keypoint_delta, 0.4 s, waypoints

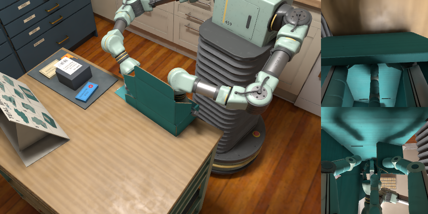R -81 968 916, 58 64 -50, 81 -38 44, 42, tips 0 -37 145, 23 13 142, -20 12 141. L 59 1014 777, -1 100 0, -24 0 -97, 19, tips 0 17 146, 16 -8 146, -16 -9 146. Base. Camera 1031, -1 77 64, 100 1 0

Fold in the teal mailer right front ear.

R529501465464516481536483519t500489502i527516505m479513506 L502511500500501491505500511t500507502i503493504m501496502 B500500500
